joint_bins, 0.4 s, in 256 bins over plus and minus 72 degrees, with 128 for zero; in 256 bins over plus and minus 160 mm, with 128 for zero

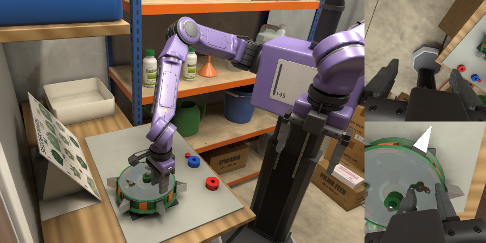R joints 116 27 26 88 112 53 32, 546 -254 106, 1 0 -100, 25 97 1, 36. L joints 156 -2 18 83 20 -88 44, 526 125 422, 0 0 -100, 0 -100 0, 94. Torso joints 828. Base. Camera 1068 183 770, -70 -49 -52, -61 79 7

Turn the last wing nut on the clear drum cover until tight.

129 122 130 133 127 125 129 98 127 128 128 127 128 128 128 255 128 128 128 128
